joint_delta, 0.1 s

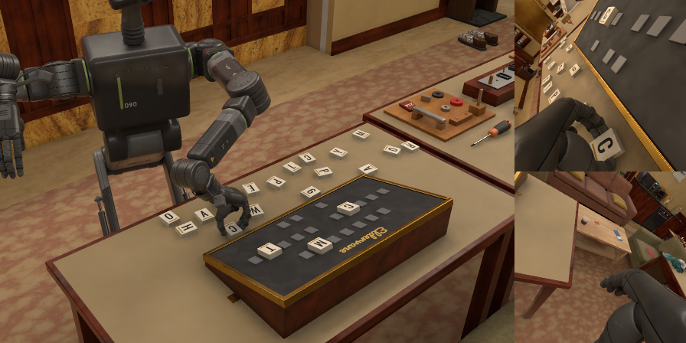R joints 125 88 -82 132 -94 93 -130, 367 -360 216, -1 0 -100, 99 -15 -1, 96, tips 15 -12 123, 21 106 124, 4 106 125, -13 107 122, -28 104 102. L joints 103 4 -112 59 91 -108 154, 563 110 17, -1 0 -100, 22 -98 0, 33, tips 15 -19 124, 24 -67 126, 7 -67 126, -10 -40 66, -21 -39 59. Torso joints 206. Base. Camera 1721 -274 996, -78 30 -55, 36 93 0

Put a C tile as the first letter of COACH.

L509504505507503492500483t502477495i499509498m499510497r500500497l500500497 B500500500
